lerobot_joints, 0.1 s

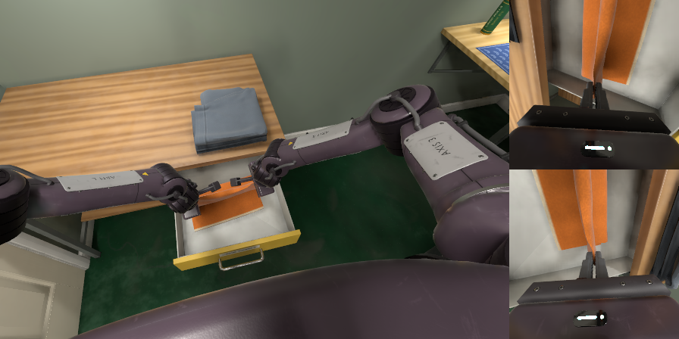R joints 71 24 -125 75 -28 -24 44, 544 -133 810, 41 4 -91, 91 9 41, 5. L joints 71 18 -122 76 -38 -31 62, 523 96 820, 40 4 -91, -91 -9 -40, 4. Torso joints 878. Base. Head -14 57. Camera 125 -18 1575, 52 -13 -84, -25 -97 0
{"right_j1.pos": 71.1, "right_j2.pos": 23.5, "right_j3.pos": -124.7, "right_j4.pos": 74.6, "right_j5.pos": -27.6, "right_j6.pos": -24.3, "right_j7.pos": 43.7, "right_grip.pos": 4, "left_j1.pos": 70.7, "left_j2.pos": 17.7, "left_j3.pos": -122.1, "left_j4.pos": 76.2, "left_j5.pos": -37.9, "left_j6.pos": -31.3, "left_j7.pos": 61.8, "left_grip.pos": 4, "t1.pos": 877.8, "forward.pos": 0.0, "left.pos": 0.0, "turn_left.pos": 0.0, "pan.pos": -14.4, "tilt.pos": 57.3}

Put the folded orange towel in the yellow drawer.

{"right_j1.pos": 71.1, "right_j2.pos": 23.5, "right_j3.pos": -124.7, "right_j4.pos": 74.6, "right_j5.pos": -27.8, "right_j6.pos": -24.1, "right_j7.pos": 43.7, "right_grip.pos": 0, "left_j1.pos": 70.7, "left_j2.pos": 17.7, "left_j3.pos": -122.0, "left_j4.pos": 76.2, "left_j5.pos": -38.0, "left_j6.pos": -31.2, "left_j7.pos": 61.8, "left_grip.pos": 0, "t1.pos": 877.9, "forward.pos": 0.2, "left.pos": 0.2, "turn_left.pos": 0.0, "pan.pos": -14.4, "tilt.pos": 57.2}
